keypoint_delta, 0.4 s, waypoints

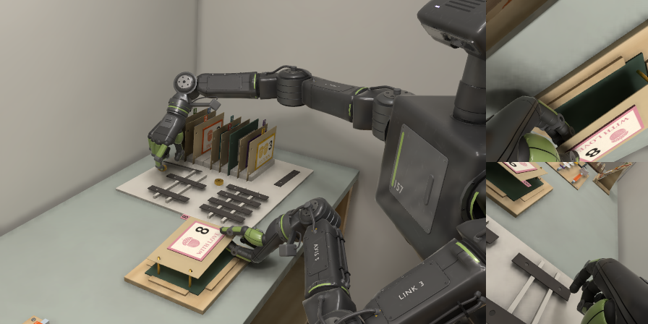R -161 609 1250, 0 100 0, -47 0 -88, 35, tips 15 12 112, 15 81 113, 6 44 74, -10 40 65, -21 39 59. L 2 612 929, -90 -3 43, 0 -100 -7, 0, tips 15 -39 124, 24 -55 126, 6 -55 125, -10 -42 57, -22 -42 52. Base. Camera 1528, 3 42 90, 100 -7 0

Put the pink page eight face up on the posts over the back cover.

R500500500492500485508500515t502511495i502489495m500500500r500500501l500500501 L499500497500504500501495502t499494498i499504499m500503499r500501500l500500500 B500500500
